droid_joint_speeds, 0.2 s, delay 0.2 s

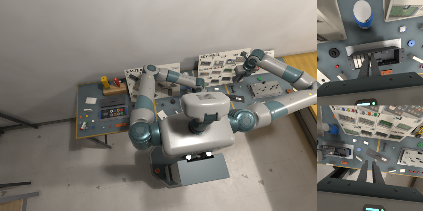R joints 112 84 -113 127 -89 88 -137, 415 -462 260, 0 0 -100, 0 -100 0, 16. L joints 76 -8 -108 97 -107 75 -71, 402 -179 58, 0 -3 -100, 0 -100 3, 8. Torso joints 849. Base. Camera -93 177 1265, 38 -5 -92, -16 -99 -1

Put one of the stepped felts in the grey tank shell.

[0.00, 0.00, 0.00, 0.00, 0.00, 0.00, 0.00, 0.88, 0.01, -0.02, -0.01, 0.02, -0.04, 0.01, 0.04, 0.82, 0.000, 0.000, 0.000, 0.00]
